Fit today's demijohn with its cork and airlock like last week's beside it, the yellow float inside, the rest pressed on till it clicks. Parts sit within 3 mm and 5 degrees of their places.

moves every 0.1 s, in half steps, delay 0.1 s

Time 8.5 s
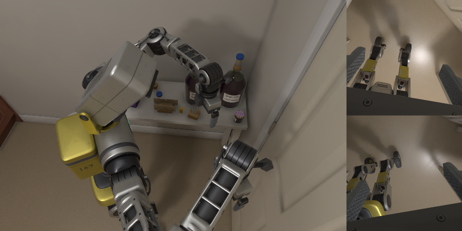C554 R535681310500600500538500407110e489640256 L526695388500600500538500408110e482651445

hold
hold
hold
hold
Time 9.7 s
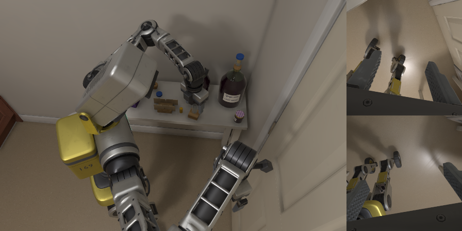C554 R534681310500600500537500407110e489640256 L516710411506600505570500429066e472656465

L461554587507460496500e442516552
L461554587507458496500e442518549
L461554587507458496500
L461552587508460498500
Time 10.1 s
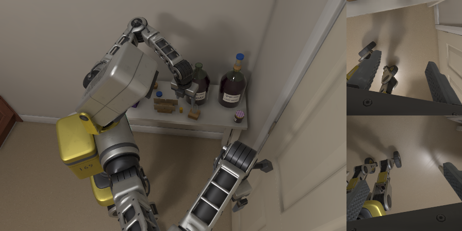C554 R534681310500600500537500407110e489640256 L508723430507599513589500454066e459660477

L459554590508460498500
L459554588508458498500
L461554587510458498500
L460554585510460500500
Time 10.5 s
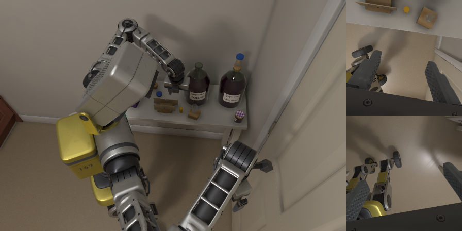C554 R534681310500600500537500407110e489640256 L499734450504598520599500484066e445667485

L460556585508460500500
L458558586508460500500e450522514
L458558586509460502500
L460556583509460502500
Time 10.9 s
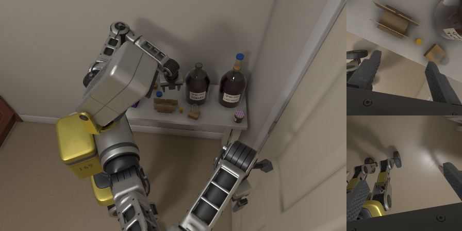C554 R534681310500600500537500407110e489640256 L490747468496597526599500514066e434673489

L460558583509460502500
L458556584509460502500
L458554584507460504500
L458554586507458504500
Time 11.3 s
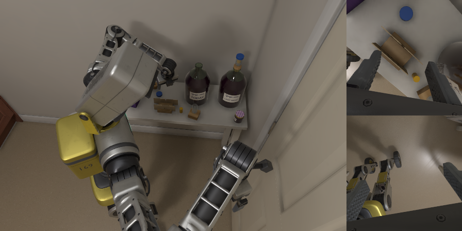C554 R534681310500600500537500407110e489640256 L481759487486595529590500544066e426678490

L456552586507458504500
L456548584507458504500e500512500
L456548584507458504500e512510499
L458550584508460506500
